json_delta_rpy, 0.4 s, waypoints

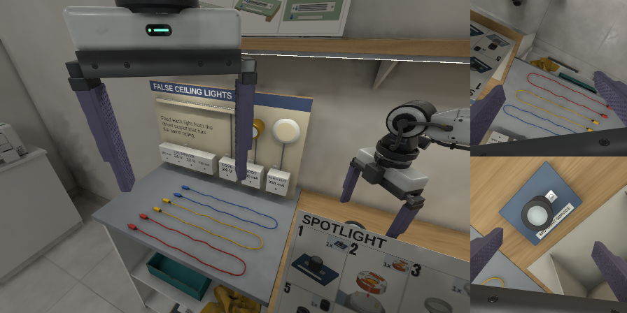R 458 -392 198, -1 0 -100, -100 -9 1, 128. L 372 13 444, 0 0 -100, 0 100 0, 128. Base. Camera 159 -15 595, 84 -14 -52, -16 -99 0

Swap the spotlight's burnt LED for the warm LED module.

{"right": {"position": {"x": 23.1, "y": -19.2, "z": -39.5}, "rotation": {"roll": -0.2, "pitch": -0.4, "yaw": -31.6}}, "left": {"position": {"x": 0.3, "y": 0.0, "z": 0.1}, "rotation": {"roll": 0.0, "pitch": 0.1, "yaw": 0.0}}, "base": {"forward": -0.4, "left": -0.4, "turn_left": 0.0}}
